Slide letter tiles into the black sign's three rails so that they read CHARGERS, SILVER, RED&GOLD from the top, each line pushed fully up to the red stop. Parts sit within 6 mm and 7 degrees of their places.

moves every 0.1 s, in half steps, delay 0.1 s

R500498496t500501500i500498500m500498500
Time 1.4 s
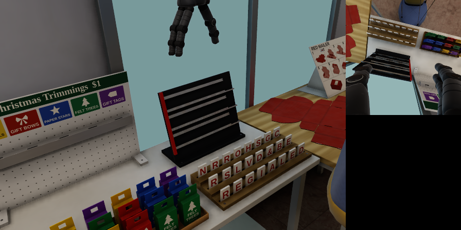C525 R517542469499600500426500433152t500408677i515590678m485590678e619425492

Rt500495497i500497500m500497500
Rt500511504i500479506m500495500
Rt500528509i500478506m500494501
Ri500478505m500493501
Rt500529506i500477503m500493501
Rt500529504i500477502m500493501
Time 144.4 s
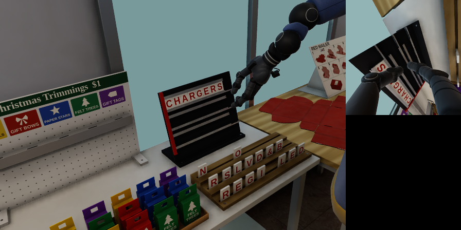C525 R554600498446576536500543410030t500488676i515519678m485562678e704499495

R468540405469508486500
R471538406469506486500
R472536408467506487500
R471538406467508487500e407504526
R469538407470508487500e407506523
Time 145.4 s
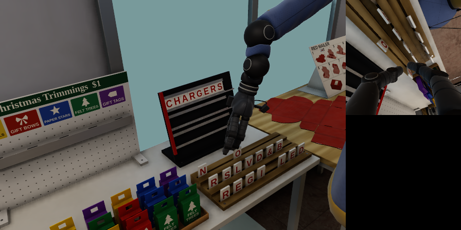C525 R538624448468594490490487401030t500488676i515519678m485562678e652504511

R491548464484502496500e483532498
R497534483
R499518494498500501500
R501506497
R501498497500500500500
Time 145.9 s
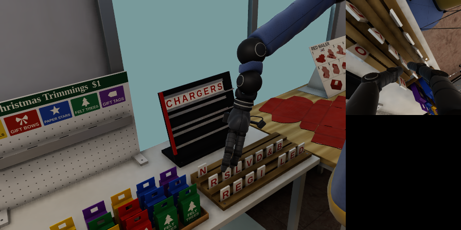C525 R536635441471594481488477403030t500488676i515519678m485562678e645511511

hold
hold
R499498498
hold
hold
R501498497
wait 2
R499514498
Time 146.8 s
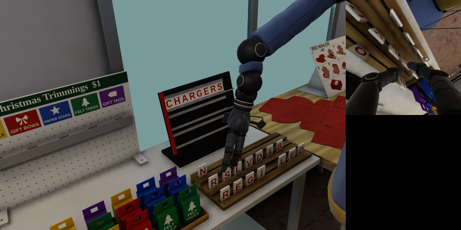C525 R536635441471594481488477403030t500488676i515519678m485562678e645512511

R499528498503500501500
R502528496
R501518495
R501508495
hold
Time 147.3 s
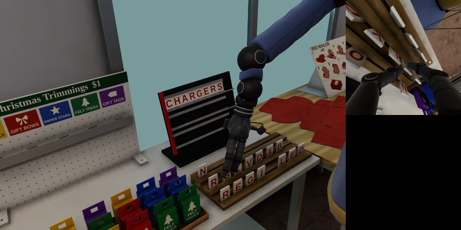C525 R536640441471594482488478403030t500488676i515519678m485562678e644516511

hold
Rt500504498i500487497
hold
Ri500490498
R501498497t500503499i500492498
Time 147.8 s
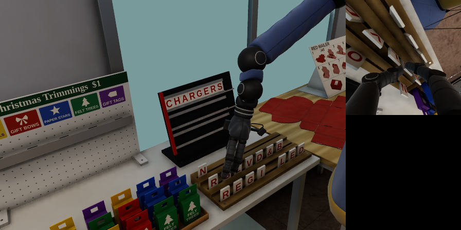C525 R537641441471594482488478403024t500490675i515511677m485562678e644516511

Rt500506498i500488496
Rt500508498i500485495
Rt500509497i500484493
Rt500510497i500482491
Rt500510496
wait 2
R501476497
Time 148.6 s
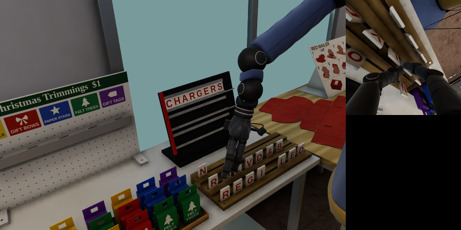C525 R537641441471594482488478403022t500491676i515508677m485562678e644516511

R500450500
R502426503498502501500e520452502
R508412514496502500500
R522424543493500500500
R538448570490500499500
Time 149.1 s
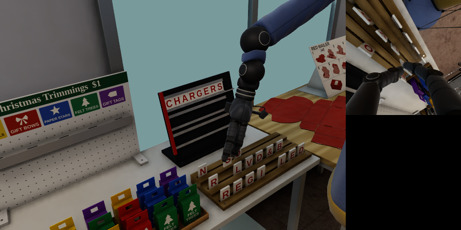C525 R538624444470593481487476404022t500491676i515508677m485562678e649507511

R546466589490502499500e604472484
R549474594490502499500e597478481
R547480593490502499500e584486482
R546482591491502501500e575486482
R546480589493502500500
